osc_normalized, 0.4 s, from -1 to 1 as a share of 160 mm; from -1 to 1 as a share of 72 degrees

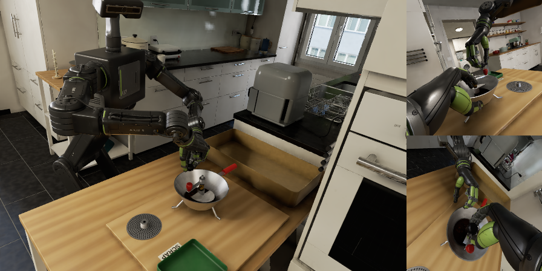R 511 -276 1007, -1 -1 -100, 29 96 -1, 23, tips 14 28 124, 24 65 125, 6 67 125, -10 43 56, -22 42 51. L 481 -171 948, 7 -71 -70, -63 51 -58, 42, tips 15 -19 124, 24 -78 125, 6 -75 125, -10 -41 60, -21 -39 55. Base. Camera 766 -1016 1527, -25 86 -45, 94 33 10

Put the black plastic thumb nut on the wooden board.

[-0.227, -0.103, -0.010, -0.008, 0.000, -0.421, 0.83, 0.000, 0.000, 0.000, 0.000, 0.000, 0.000, 0.000, 0.000, 0.000, 0.000, 0.000, 0.000, 0.000, 0.000, 0.000, 0.019, 0.070, 0.157, 0.001, 0.101, 0.120, 0.11, 0.000, 0.000, 0.000, -0.003, 0.012, 0.001, 0.000, 0.000, 0.000, 0.001, 0.000, 0.010, -0.003, 0.000, 0.007, 0.000, 0.000, 0.000]
